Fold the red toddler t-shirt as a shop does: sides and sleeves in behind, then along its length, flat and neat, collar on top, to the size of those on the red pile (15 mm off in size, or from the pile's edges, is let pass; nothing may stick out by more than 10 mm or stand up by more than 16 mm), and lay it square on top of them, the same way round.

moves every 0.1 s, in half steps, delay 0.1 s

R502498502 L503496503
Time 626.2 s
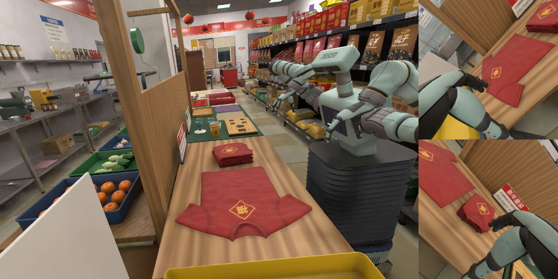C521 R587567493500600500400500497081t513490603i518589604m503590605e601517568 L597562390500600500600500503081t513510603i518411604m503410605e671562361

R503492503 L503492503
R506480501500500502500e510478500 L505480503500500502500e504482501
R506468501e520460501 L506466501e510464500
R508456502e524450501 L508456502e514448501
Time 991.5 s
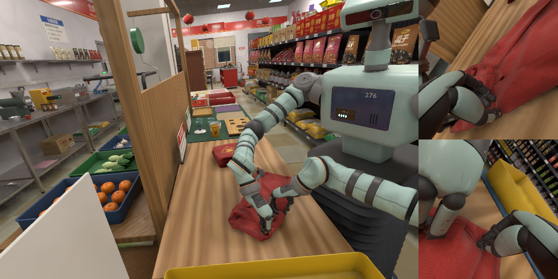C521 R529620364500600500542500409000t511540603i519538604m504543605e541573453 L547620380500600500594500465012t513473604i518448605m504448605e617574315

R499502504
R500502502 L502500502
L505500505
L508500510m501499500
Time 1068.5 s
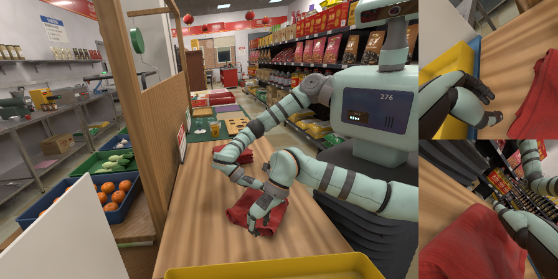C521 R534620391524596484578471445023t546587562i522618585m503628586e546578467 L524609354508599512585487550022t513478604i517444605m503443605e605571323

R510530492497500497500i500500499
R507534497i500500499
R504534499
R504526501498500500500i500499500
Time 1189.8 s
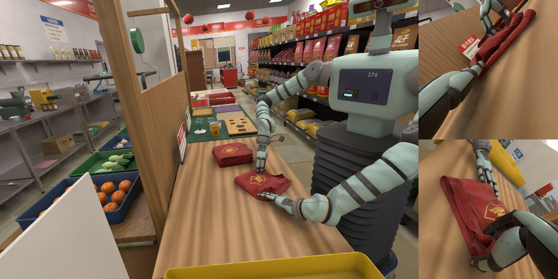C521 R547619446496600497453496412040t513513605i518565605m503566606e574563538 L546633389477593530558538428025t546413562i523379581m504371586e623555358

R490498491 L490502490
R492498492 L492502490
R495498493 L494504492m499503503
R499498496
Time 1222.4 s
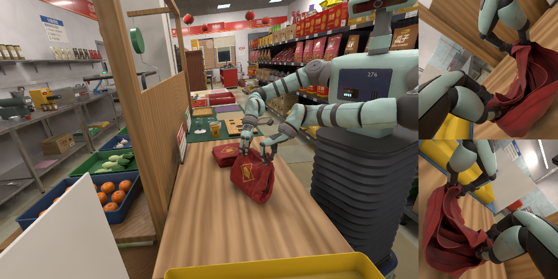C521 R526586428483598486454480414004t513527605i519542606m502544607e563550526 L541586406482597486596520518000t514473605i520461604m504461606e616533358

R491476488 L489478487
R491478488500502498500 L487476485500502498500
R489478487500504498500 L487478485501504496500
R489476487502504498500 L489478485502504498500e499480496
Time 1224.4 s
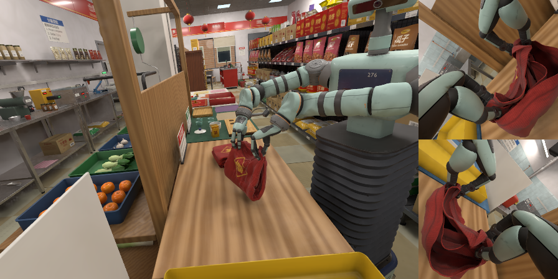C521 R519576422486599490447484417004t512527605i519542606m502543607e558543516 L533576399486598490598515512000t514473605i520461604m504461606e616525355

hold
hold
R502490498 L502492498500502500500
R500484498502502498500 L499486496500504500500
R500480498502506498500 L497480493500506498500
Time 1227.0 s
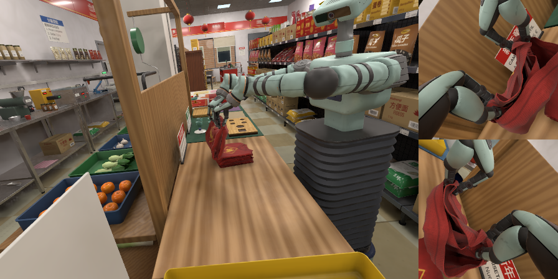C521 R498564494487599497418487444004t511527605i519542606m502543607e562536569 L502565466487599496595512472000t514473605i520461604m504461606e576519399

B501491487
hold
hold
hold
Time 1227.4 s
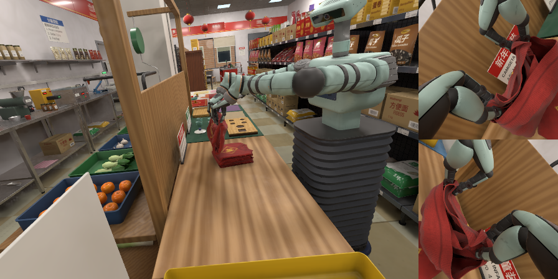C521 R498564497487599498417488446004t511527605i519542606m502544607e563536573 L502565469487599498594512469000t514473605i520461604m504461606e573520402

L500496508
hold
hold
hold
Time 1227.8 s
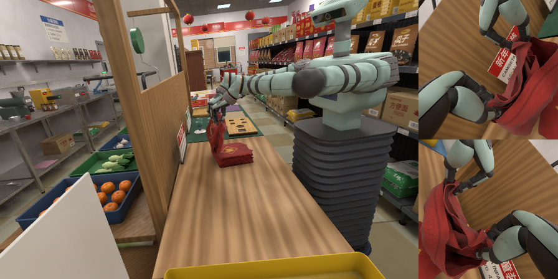C521 R498564499487599498417488446004t511527605i519542606m502544607e563536573 L502565471487599497594512469000t514473605i520461604m504461606e573520403

hold
hold
hold
hold
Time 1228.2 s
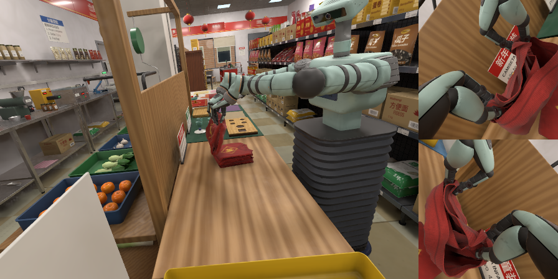C521 R498564498487599498417488446004t511527605i519542606m502544607e563536573 L502565470487599497594512469000t514473605i520461604m504461606e573520403

hold
hold
hold
hold
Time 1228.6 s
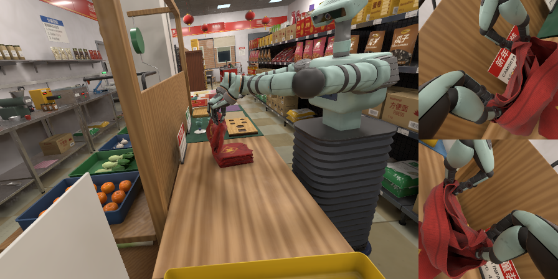C521 R498564499487599498417488446004t511527605i519542606m502544607e563536573 L502565470487599497594512469000t514473605i520461604m504461606e573520403

hold
hold
hold
hold
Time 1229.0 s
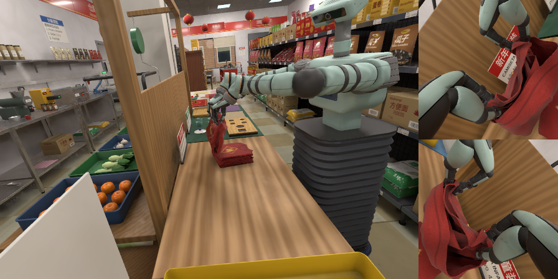C521 R498564498487599498417488446004t511527605i519542606m502544607e563536573 L502565470487599497594512469000t514473605i520461604m504461606e573520403

hold
hold
hold
R502500498500502500500 L500500498500502500500
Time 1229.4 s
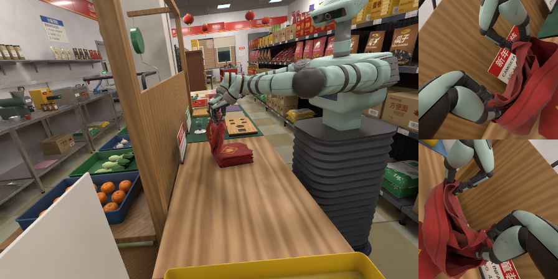C521 R498564498487599498417488446004t511527605i519542606m502544607e563536573 L502565470487599497594512469000t514473605i520461604m504461606e573520403

R502504498500504500500 L497504497
R503510497500506500500 L495510495500504500500
R501514494500506500500 L495514495500506500500
R501514494500506500500 L497514495502506500500
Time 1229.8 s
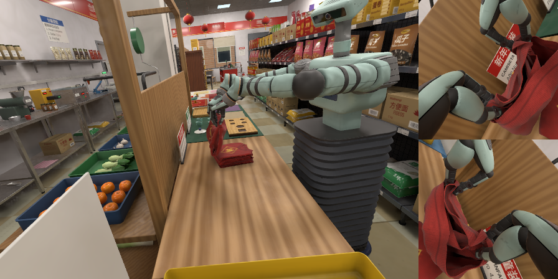C521 R498567498487599498415488449004t511527605i519542606m502544607e563537572 L500567469487599498593512466000t514473605i520461604m504461606e573522403

R503516497500506500500 L497516495502506500500
R505516497500506502500 L499516496
R505516497 L502516498500502502500
R504516499 L506516499500502502500
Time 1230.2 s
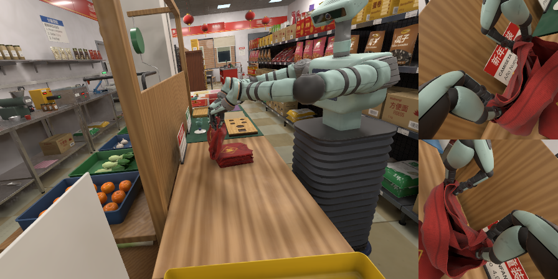C521 R498571497486599498413487452004t511527605i519542606m502544607e564540572 L500572469486599499592513464000t514473605i520461604m504461606e573524402

R508516502 L510516500
R514514503502500502500 L514514501500500502500
R518514502501500504500 L516514502499500504500
R520512503499500504500 L520512503499500504500
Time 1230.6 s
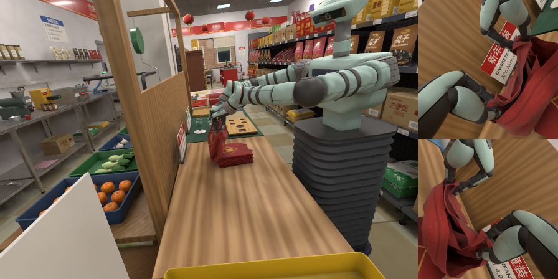C521 R501575498484599499413486452004t511527605i519542606m502544607e565542573 L502576469484599498592514463000t514473605i520461604m504461606e574527401

R522512503499500504500 L520510503501500504500
R520508503499500504500 L520508503501500504500
R520508503499500504500 L522508503499500504500
R522506503499500504500 L522506503499500504500
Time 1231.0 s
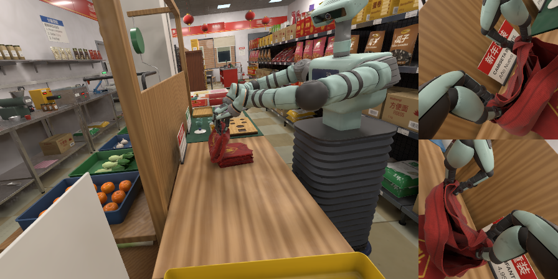C521 R504578498482598498414483452004t511527605i519542606m502544607e567545576 L506578470481598498591517463000t514473605i520461604m504461606e575529399

R522504503501500504500 L522504503499498504500
R522504503501498504500 L524504503499498504500
R524504503499498504500 L526504504499500504500
R524504503499498504500 L526504504499500504500
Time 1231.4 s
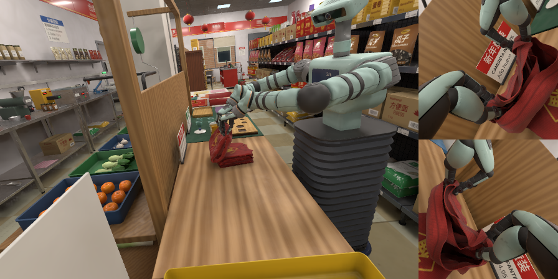C521 R508579499478598498415480452004t511527605i519542606m502544607e569547579 L510580471478598497591519464000t514473605i520461604m504461606e576531398

R522504503499498504500 L524504503501498504500
R519506504499500504500 L522506503501498504500
R519506504501500504500 L522506503499498504500e500506500
R520506503501498504500 L521508505499498504500e500504502
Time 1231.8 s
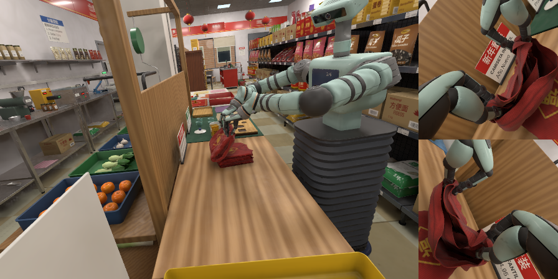C521 R512581500475597497416477451004t511527605i519542606m502544607e571549581 L515582472475597497591522465000t514472605i520461604m504461606e577533397

R520508503499498506500 L522508503499498506500
R519508504499498506500 L522508503
R519510504499498504500 L519508504499498504500
R518508502499498504500 L519506504499498504500
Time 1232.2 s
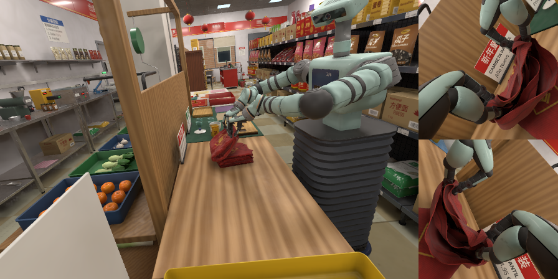C521 R516584501472596496418474450004t511527605i519542606m502544607e574552584 L519584473472596496591525466000t514472605i520461604m504461606e577536396

R516506502499498504500 L518506502499498504500
R512504503500498502500 L514506503499498504500
R508504502500498502500 L510504502
hold
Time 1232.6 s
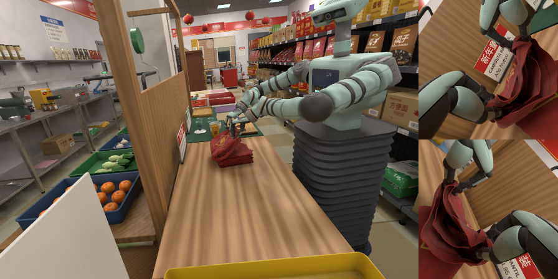C521 R518585502470595495419472449004t511527605i519542606m502544607e576554586 L521586473470595495591527467000t514472605i520461605m504461606e577538397

L504498499
hold
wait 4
R506496499 L506498501
R510498502 L510498502502498502500
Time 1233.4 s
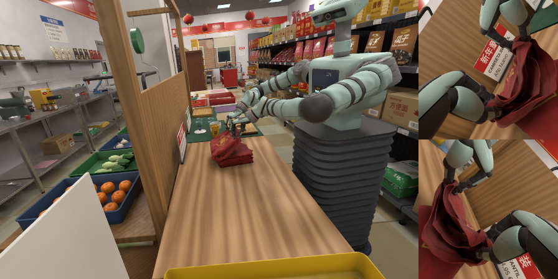C521 R518586501470595495419471449004t511527605i519542606m502544607e576554586 L521586473470595495591527467000t514472605i520461605m504461606e577538397

R511500505502498502500 L512498503501498504500
R513500505501498504500 L514500503
R516502504 L515502506499498504500
R516504504500498502500 L517502506499498504500
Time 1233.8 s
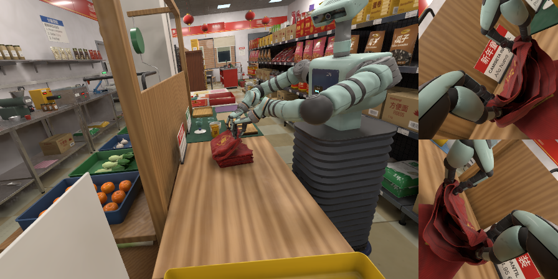C521 R521586502468595495420470448004t511527605i519542606m502544607e578555587 L524586474468595495590529468000t514472605i520461605m504461606e578540397

R514504503499498504500 L516504504499498504500
R512506503499498504500 L514506501
R510508500 L512508501500498502500
R510510500500498502500 L512510503499498504500
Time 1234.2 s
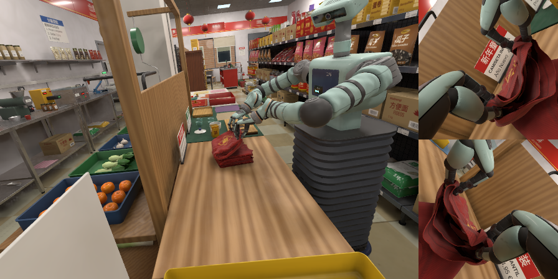C521 R523588503466594494421468447004t511527605i519542606m502544607e580557589 L526588475466594494590531470000t514472605i520461605m504461606e578543398

R510512500499498504500 L512512503
R508512502 L510514500500500502500
R508512500500498502500 L510512500500500502500
R508514500502498502500 L510512500499498504500
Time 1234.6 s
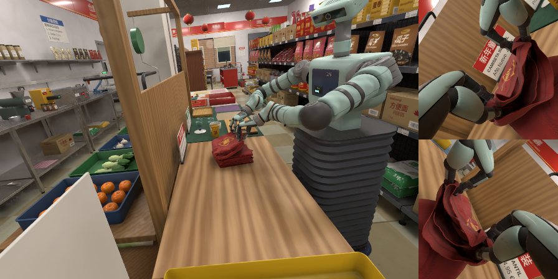C521 R524591503464593493423467446004t511527605i519542606m502544607e582559590 L528591475464593493590533470000t514472605i520461605m504461606e579546398

R508514500501500504500 L508514500e501508504
R508512500499500504500 L508512500
R508512502 L508512502501500504500
R506512501500500502500e503504503 L508512502
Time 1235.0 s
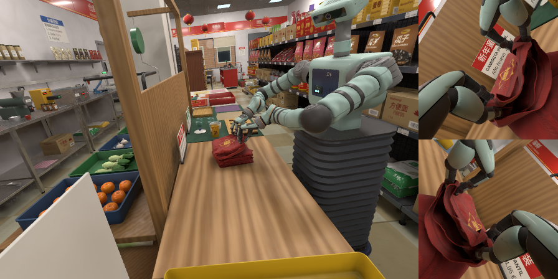C521 R526595504462592493424465446004t511527605i519542606m502544607e584561590 L530595476462592493589534471000t514472605i520461605m504461606e580549399

R506512499499500504500 L506512499500500502500
R506510501 L506510499500500502500
R504506501 L506506499
R504504499 L504504499500498502500
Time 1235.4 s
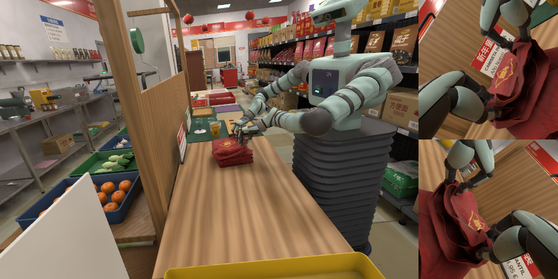C521 R526598504461592493424463446004t511527605i519542606m502544607e585563590 L530598476460592493589536471000t514472605i520461605m504461606e580551399

R502500498500498502500
hold
hold
hold
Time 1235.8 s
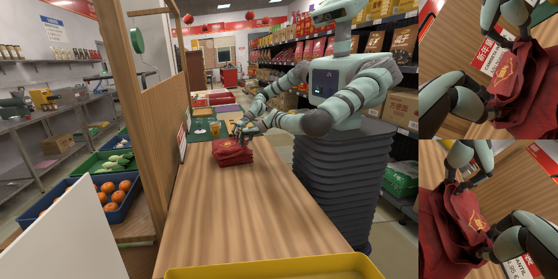C521 R526598504460591492425463445004t511527605i519542606m502544607e586563590 L531598476460591492589536471000t514472605i520461605m504461606e580552400

R504498499 L504500501
R506500499 L506502501
R506504501500498500500 L508502500500498500500
R506506501 L510504500
R506506501500498500500 L512506503500498500500
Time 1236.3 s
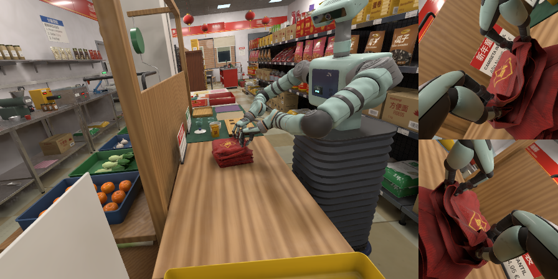C521 R527599504460591492426463445004t511527605i519542606m502544607e587563591 L532599476460591492589536472000t514472605i520461605m504461606e581553400

R506508499500496500500 L510508502500496500500
R506510501 L508508500
R506510501500498500500 L508508500500498500500
R504508499500498500500 L506510501
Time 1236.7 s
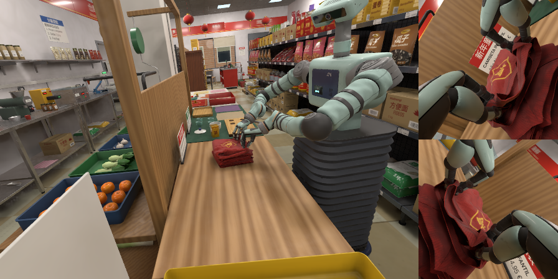C521 R528602505461592491427463443004t511527605i519542606m502544607e588564592 L533602476461591491590536474000t514472605i520461605m504461606e582556401

R502506498500498500500 L504508501500498500500e498500508
R502506498 L502506498
R502504500500498500500 L502504498
hold
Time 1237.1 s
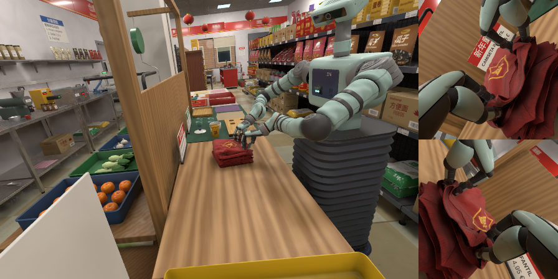C521 R528604504461592491427463442004t511527605i519542606m502544607e588564591 L534604477461591490590536475000t514472605i520461605m504461606e582556402

R502498498
hold
hold
R502496502501500496500i498492497m501493497 L507498497501498494500
R501496504502500490500t502509497i498499499m501500498 L511498496502498490500t499492498i498500500m499498499
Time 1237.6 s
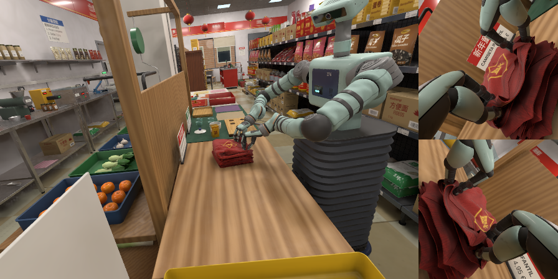C521 R528604505462592491427464442004t511527605i519543606m502544607e588564592 L534605477463592491591534476000t514472605i520461605m504461606e582556402

R502498502503500488500t501496499i500512501m501512499 L511498496503498488500t499505499i499487502m499484500
R503498503503500488500t501488499i500521500m501518499 L509498496503500488500t499513499i499477501m499477499
R505496503503500488500t501485500i500522499m501516499 L509496496503500486500t499516499i499476500m500481499
R507494504503500486500m500513500 L509496498503500486500t500511500i499481499m500486499
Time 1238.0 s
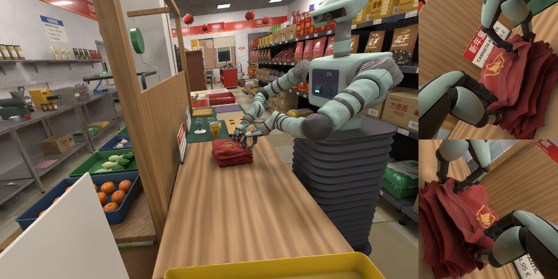C521 R529604506471595492424472441029t512518605i518560606m503559606e585560592 L536605476471595492594526477027t513482604i518443607m503441605e582555401

R507496504505500487500t500495500i499506499m500506500 L507496497503500488500t500505500i499491499m500493500
R508496502505500487500m500503500 L507496497503500488500i500498499m500497500
R508496502503500486500 L509496496503500486500
R505494503503500488500 L509496496505500487500
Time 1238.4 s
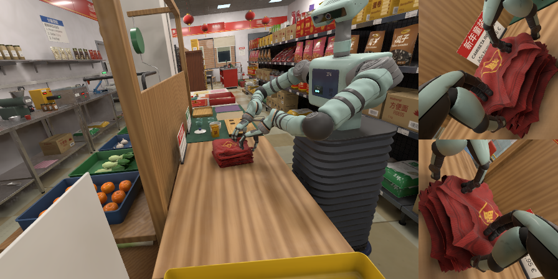C521 R530604507481598495422482440040t512513605i517565605m503565605e583557592 L538605476481598494596517477040t513487604i518435605m503435605e582554399

R505494503503500488500 L507494497505500489500
R505494503503500488500 L507494497503500488500
R507496504503500486500 L509496498503500486500e495484497
R507496504503500488500 L509496498503500488500
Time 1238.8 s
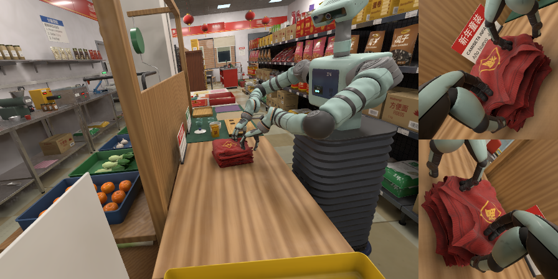C521 R532604508491600498420491440040t512513605i517565605m503565605e581553592 L540604475491600498597508478040t513487604i518435605m503435605e581552398

R505496503502500492500 L507496497501500494500
R504496501 L507496497
hold
hold
